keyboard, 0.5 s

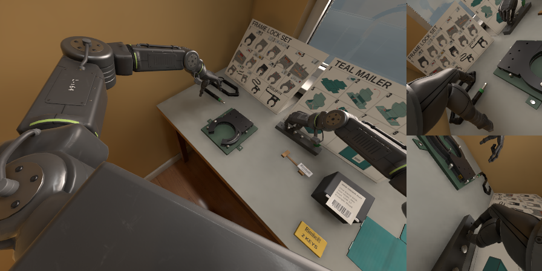R 391 551 394, 13 97 20, -68 -6 73, 1, tips 12 29 104, 13 49 105, 6 37 58, -9 34 51, -18 34 46. L 33 476 549, 0 100 0, -90 0 -44, 81, tips 13 11 103, 20 -89 104, 6 -90 105, -9 -33 55, -18 -33 50. Base. Camera 1369, 0 84 54, 100 0 0

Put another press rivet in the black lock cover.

R> a17 r33 w5 x1
